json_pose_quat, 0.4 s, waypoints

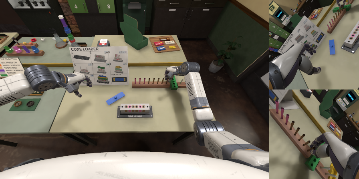R 647 -240 86, 0 0 -100, 93 36 0, 1, tips 15 38 125, 24 57 126, 7 51 126, -10 40 66, -22 39 59. L 464 267 216, 0 0 -100, -91 41 0, 59, tips 15 -9 124, 24 -84 126, 6 -84 125, -10 -40 66, -22 -39 60. Base. Head 0 55. Camera 122 0 707, 57 0 -82, 0 -100 0
{"right": {"position": [0.647, -0.240, 0.086], "rotation": [0.001, -0.566, -0.824, 0.001], "gripper": 0.001, "thumb": [0.015, 0.038, 0.125], "index": [0.024, 0.057, 0.126], "middle": [0.007, 0.051, 0.126], "ring": [-0.010, 0.040, 0.066], "little": [-0.022, 0.039, 0.059]}, "left": {"position": [0.464, 0.267, 0.216], "rotation": [0.000, -0.542, 0.840, 0.002], "gripper": 0.059, "thumb": [0.015, -0.009, 0.124], "index": [0.024, -0.084, 0.126], "middle": [0.006, -0.084, 0.125], "ring": [-0.010, -0.040, 0.066], "little": [-0.022, -0.039, 0.060]}, "base": [0.000, 0.000, 0.000], "head": [0.002, 0.961]}

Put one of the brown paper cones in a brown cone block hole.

{"right": {"position": [0.647, -0.240, 0.096], "gripper": 0.000, "thumb": [0.015, 0.043, 0.123], "index": [0.023, 0.053, 0.125], "middle": [0.007, 0.049, 0.125], "ring": [-0.010, 0.040, 0.064], "little": [-0.021, 0.040, 0.057]}, "left": {"gripper": 0.060, "little": [-0.021, -0.039, 0.060]}, "head": [0.001, 0.960]}
